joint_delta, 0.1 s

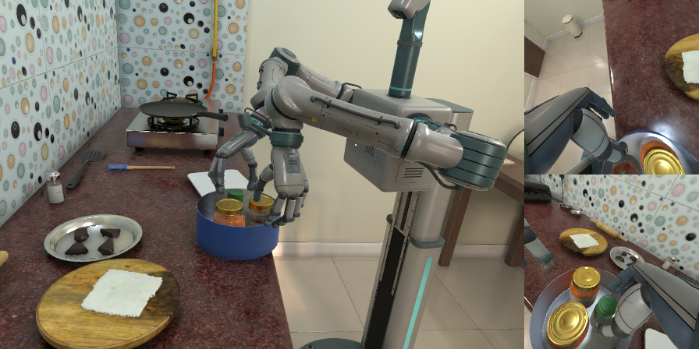R joints 117 11 72 91 67 62 -109, 544 159 121, -6 31 -95, 99 11 -3, 55, tips 15 13 122, 21 83 123, 4 83 123, -12 83 119, -28 84 106. L joints 118 67 76 105 42 131 -84, 514 309 137, 25 -36 -90, 23 -88 42, 51, tips 15 -13 122, 21 -76 123, 4 -82 123, -13 -81 119, -28 -83 106. Torso joints 781. Camera 727 994 501, -26 -89 -37, -97 25 7

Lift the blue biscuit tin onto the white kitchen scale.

R523486503481520558534501t500500500i500500500m500500500r500500500l500500500 L486495506503508487519487t500496500i500507500m500513500r500511500l500507502
